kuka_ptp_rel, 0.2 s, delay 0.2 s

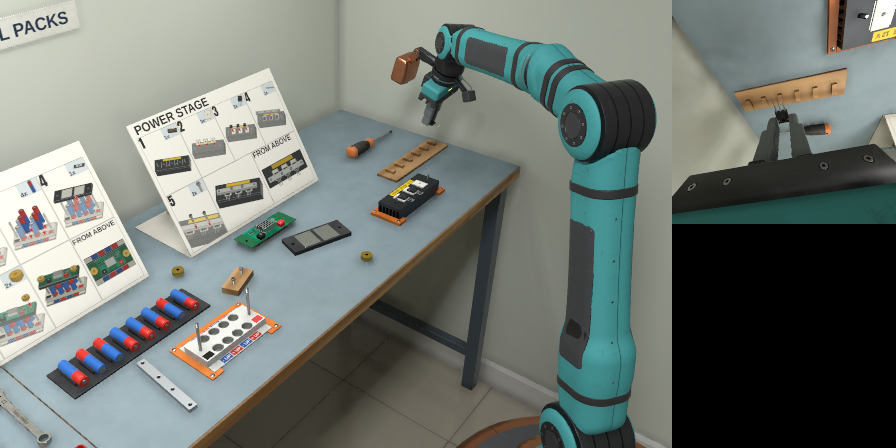R joints -9 9 90 7 62 -38, 812 140 136, 29 15 -94, -68 73 -10, 15. Camera -718 566 850, 83 -10 -55, -13 -99 -1

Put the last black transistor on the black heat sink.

PTP_REL {A1 -1.48, A2 -3.76, A3 5.49, A4 2.29, A5 -1.54, A6 0.79}
GRIP(9.7)
